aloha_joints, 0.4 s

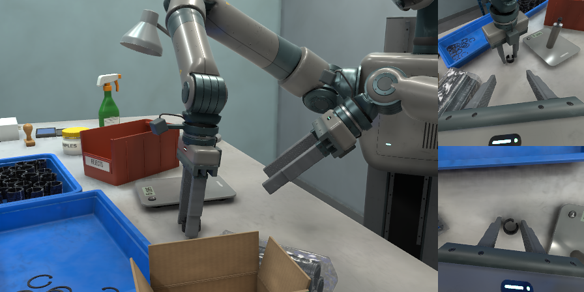R joints -39 135 20 111 106 -55 92, 562 -424 14, 9 -11 -99, -77 -64 0, 50. L joints 89 6 -81 108 -113 54 -147, 517 -270 115, 20 -74 -65, -97 -25 0, 80. Torso joints 518. Camera 1288 -73 379, -90 -35 -25, -37 93 0
[1.560, 0.112, -1.421, 1.889, -1.975, 0.949, -2.564, 0.62, -0.680, 2.350, 0.344, 1.942, 1.851, -0.954, 1.605, 0.39, 0.518]

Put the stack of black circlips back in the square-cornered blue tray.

[1.560, 0.111, -1.421, 1.886, -1.973, 0.948, -2.567, 0.62, -0.683, 2.350, 0.342, 1.944, 1.847, -0.949, 1.608, 0.23, 0.518]
